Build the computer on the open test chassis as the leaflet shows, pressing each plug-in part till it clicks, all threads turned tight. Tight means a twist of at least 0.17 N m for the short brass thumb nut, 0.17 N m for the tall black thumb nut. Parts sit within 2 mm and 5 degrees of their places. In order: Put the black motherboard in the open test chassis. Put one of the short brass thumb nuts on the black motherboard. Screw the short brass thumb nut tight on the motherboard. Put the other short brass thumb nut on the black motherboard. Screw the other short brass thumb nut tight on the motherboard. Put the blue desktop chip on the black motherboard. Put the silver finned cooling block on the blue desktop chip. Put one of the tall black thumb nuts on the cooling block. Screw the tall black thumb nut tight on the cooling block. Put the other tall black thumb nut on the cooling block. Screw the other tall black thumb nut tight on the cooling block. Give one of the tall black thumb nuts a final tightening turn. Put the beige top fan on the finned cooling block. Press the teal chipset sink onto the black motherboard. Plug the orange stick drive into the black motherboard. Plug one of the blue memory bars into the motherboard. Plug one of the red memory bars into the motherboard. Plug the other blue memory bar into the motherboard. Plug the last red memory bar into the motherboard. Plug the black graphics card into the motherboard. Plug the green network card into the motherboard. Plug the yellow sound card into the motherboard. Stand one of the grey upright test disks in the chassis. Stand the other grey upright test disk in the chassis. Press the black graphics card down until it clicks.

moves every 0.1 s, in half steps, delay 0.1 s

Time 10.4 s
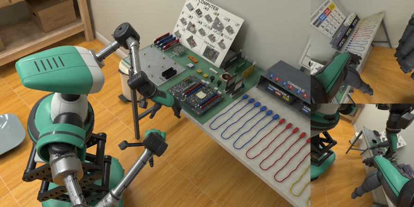C547 R491726406500600500496500600096t515488623i521606624m504606625r487607622l472604602e439720338 L505726449500600500400500496079t515512623i517395624m505441608r488438613l475425609e463682532

Lm502527462r502538451l505550456
Lm501508480l503522458
Lm501503492r501501489
Lm500500494
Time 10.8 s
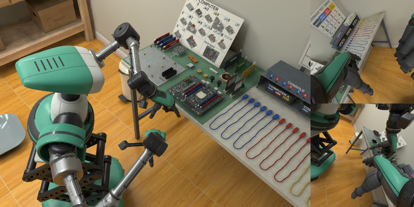C547 R491726406500600500496500600096t515488623i521606624m504606625r487607622l472604602e439720338 L505726449500600500400500496071t515512623i515395624m506457578r490460571l479462563e463682532

Lr501500498l501500498
Rm500498500 Lr500500498l500500498
Ri498500500m500481499r500489501l500498501 Lr500500498l500500498
Ri496500500m500456485r500458494l502476507 Lr500500498
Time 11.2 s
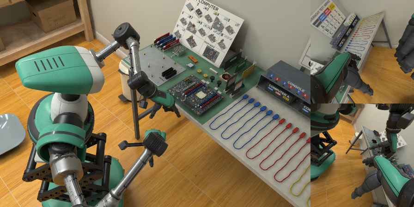C547 R491726406500600500496500600096t515488623i520606624m504594625r487600622l472602603e439720338 L505726449500600500400500497072t515512623i515395624m506456574r490460569l479462561e463682532

Ri495500500m502445462r502437467l506446496 Lr500500498l500500499
Rm502459456r503449447l507439468
Ri498500500m502482469r502476457l504462454 Lr500500499l500499499
Rl502489463 Lr500499499
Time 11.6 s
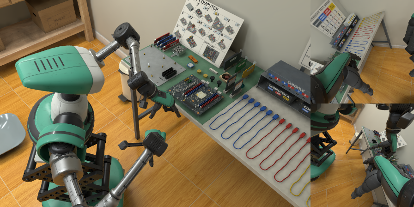C547 R491726406500600500496500600072t515488623i516605624m506544580r490539572l478538569e439720338 L505726449500600500400500497072t515512623i515395624m506456574r490460567l479461560e463682532

Rm500499494r500500496l500500484
Rm500500495r500501495l501501494
Rr500500498l500500498
Rr500500498 B503500505
